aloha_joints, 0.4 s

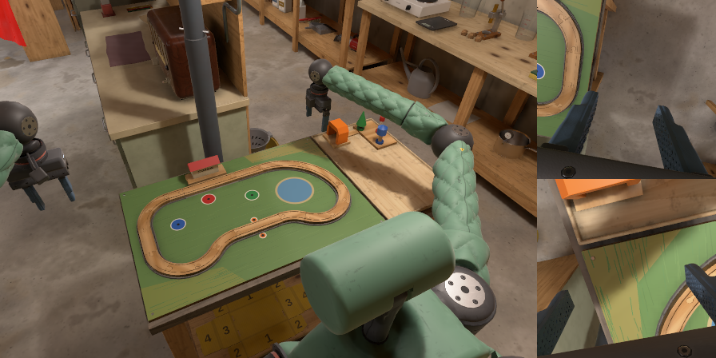R joints 95 47 -84 77 91 -100 -61, 918 -398 143, 0 1 -100, -100 -1 0, 108. L joints 149 68 -123 106 116 -106 37, 621 479 364, 0 0 -100, -1 100 0, 54. Torso joints 443. Base. Camera -121 265 965, 67 -29 -68, -41 -91 -2
[2.606, 1.184, -2.148, 1.859, 2.023, -1.848, 0.640, 0.50, 1.652, 0.820, -1.457, 1.338, 1.586, -1.740, -1.057, 0.98, 0.443, 0.000, 0.000, 0.000]

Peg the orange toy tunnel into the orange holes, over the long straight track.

[2.605, 1.183, -2.149, 1.858, 2.023, -1.848, 0.640, 0.50, 1.648, 0.883, -1.468, 1.234, 1.560, -1.731, -1.227, 0.98, 0.443, 0.000, 0.000, 0.000]
